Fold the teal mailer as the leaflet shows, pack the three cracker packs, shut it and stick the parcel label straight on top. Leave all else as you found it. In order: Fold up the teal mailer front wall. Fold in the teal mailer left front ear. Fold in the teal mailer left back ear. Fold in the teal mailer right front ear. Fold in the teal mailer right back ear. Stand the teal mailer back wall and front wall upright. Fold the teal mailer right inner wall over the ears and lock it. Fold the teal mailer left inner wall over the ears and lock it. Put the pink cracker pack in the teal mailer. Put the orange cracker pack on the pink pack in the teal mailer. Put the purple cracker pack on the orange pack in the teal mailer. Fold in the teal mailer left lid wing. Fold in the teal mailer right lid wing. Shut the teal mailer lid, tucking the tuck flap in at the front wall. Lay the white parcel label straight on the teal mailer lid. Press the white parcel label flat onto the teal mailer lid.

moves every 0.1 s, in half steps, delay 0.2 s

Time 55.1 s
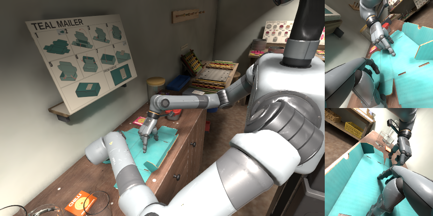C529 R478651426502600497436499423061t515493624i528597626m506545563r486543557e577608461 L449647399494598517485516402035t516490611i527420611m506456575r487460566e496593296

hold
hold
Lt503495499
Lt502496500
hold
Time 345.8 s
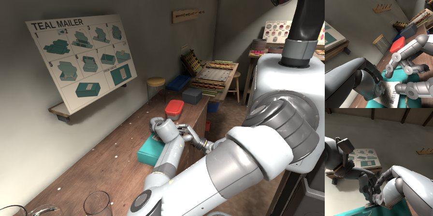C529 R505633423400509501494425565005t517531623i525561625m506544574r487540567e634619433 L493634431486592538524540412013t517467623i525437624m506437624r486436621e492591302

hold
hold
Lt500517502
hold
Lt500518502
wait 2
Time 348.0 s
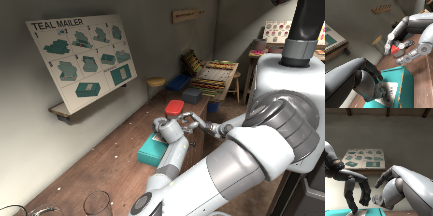C529 R514626435404525485471416546009t517529623i525564625m506544574r487540567e647603450 L497633428486592537524540411018t516471624i525437624m506437624r486436621e493591300

R499492535522478482500e497440558 L499494502t500502501
R499492537522480484500t500498500i500502500e490436558 L501480503t500505501
R499490537522480484500e486430557 L514480496t500506501
R502490534522478484500t500498500i500502500e481426555 L524494489t500505501
R502490532522478484500 L520508490
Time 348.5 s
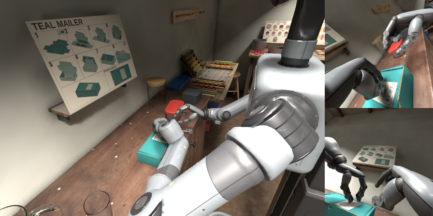C529 R515624444414544474450416521012t516526623i525566625m506544574r487540567e646587467 L497633429486592537524539411011t517465622i525437624m506437624r486436621e493591300

R500492534522478484500t500498500i500502500 L508516496
R498492533520480483500 L500520500500502500500
R500494527517484486500 L497520501
R500496513509490492500 L498518499
R498500506 L497514501
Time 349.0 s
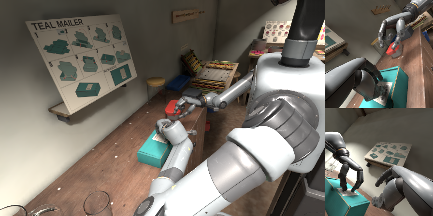C529 R515623453429562468436423492016t516524623i526569625m506544574r487540567e639565480 L501634427486592538524540411015t517468623i525437624m506437624r486436621e494593299

R499502504500500500500 L497498503t499505502
L499484502t500506502
L512484495t499506502
R501500498 L524492489t500501500
L519506491
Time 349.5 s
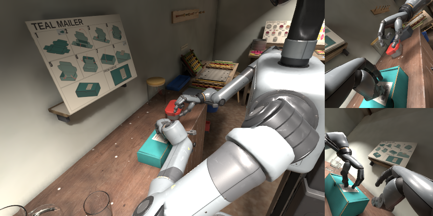C529 R516622455432566468434426486016t516524623i526569625m506544574r487540567e637561482 L501633427487592537524539411015t517468623i525437624m506437624r486436621e494592299

L507516498t500498499
L500520500
L498520499
L498518499
L496514501
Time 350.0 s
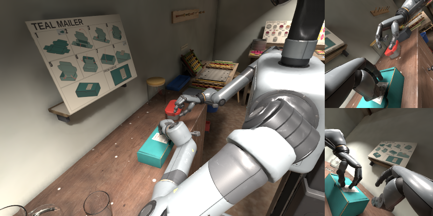C529 R516622455432566468434426486016t516524623i526569625m506544574r487540567e637561482 L504634426486592538524540411015t517469623i525437624m506437624r486436621e496594297

L496498505t501504502
R497502503 L492484506t501505502e486484506
L470480516t500505501
L445486522t500501500
L433492527
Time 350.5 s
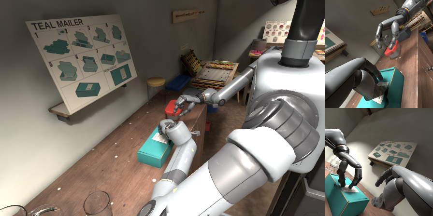C529 R515622455432566468434426487016t516524623i526569625m506544574r487540567e637561482 L504633426487592537524539411016t517469624i525437624m506437624r486436621e495593298

L437496526t500499500
L461504517t500499500
L487514507
L499520497
L501518498
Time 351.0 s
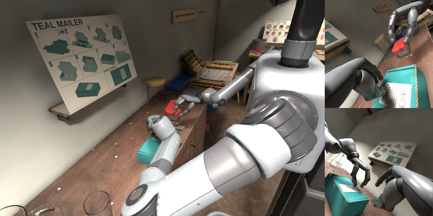C529 R515622455432566468434426487016t516524623i526569625m506544574r487540567e637561482 L490632432487592537523539411017t517470624i525437624m506437624r486436621e490588303

L498516499500498500500
L498512499
L497494495t500504501
L498472485t500506501i500498500m500498500r500499500e488470484
L498454466499500497500e485452468
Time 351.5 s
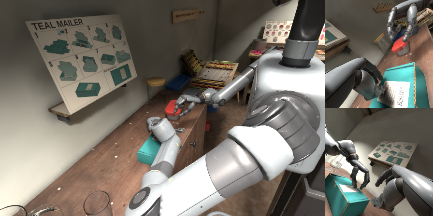C529 R516622454432566468434426486016t516524623i526569625m506544574r487540567e637561482 L490634432486592538524540411013t517467623i525437624m506437624r486436621e491590303

L499450443497500497500t500503500i500497500m500497500r500497500
L499456422495500496500
L497464411495500496500t500502499i500498500m500498500r500497500
L496470406493500496500t500503500i500497500m500497500r500497500
L497472409493500496500t500502500
